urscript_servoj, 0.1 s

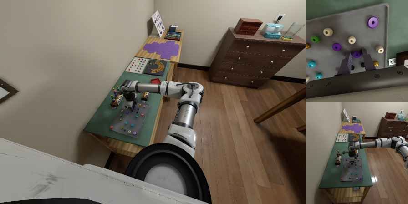R joints 17 85 -103 105 -98 79 -1, 634 279 20, 0 0 -100, 100 0 0, 29. Torso joints 637. Base. Camera 243 19 661, 60 16 -79, 25 -97 0
servoj([0.2983, 1.4832, -1.7962, 1.8243, -1.7146, 1.3742, -0.0162])
rq_move(187)
set_torso([0.637])
set_base([0.000, 0.000, 0.0000])

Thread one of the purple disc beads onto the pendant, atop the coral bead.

rq_move(217)
set_base([0.000, 0.000, 0.0001])
